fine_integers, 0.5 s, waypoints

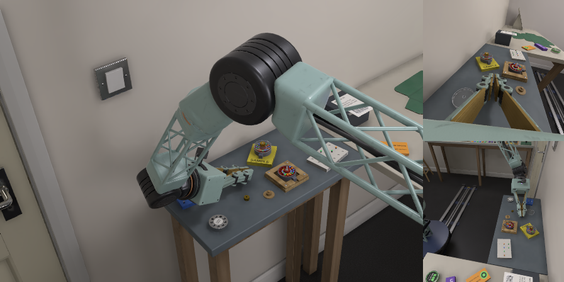R 955 -40 31, 15 -87 -47, -99 -17 0, 4. Camera 70 636 990, 67 -43 -60, -58 -81 -7
95527,-3973,3094,17177,-14426,10229,374

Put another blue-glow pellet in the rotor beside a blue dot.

95537,-3984,2458,17177,-14438,10243,14
